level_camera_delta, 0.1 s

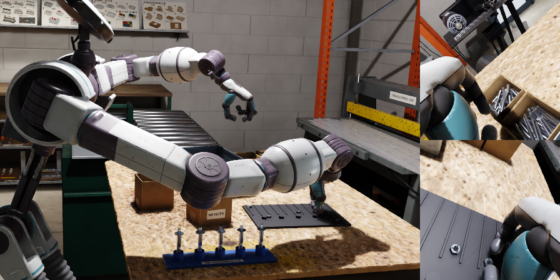R 370 600 1720, 0 100 -3, 4 3 100, 8, tips 24 38 133, 26 79 136, 9 54 93. L 130 393 2149, 0 100 0, -100 0 0, 8, tips 24 -38 133, 26 -79 136, 9 -54 93. Base. Camera 615, 1 21 98, 100 -4 0

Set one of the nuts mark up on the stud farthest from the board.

R500505500500500500501t500500500i500500500m500500500 L500500500500500500499t500500500i500500500m500500500 B500500500
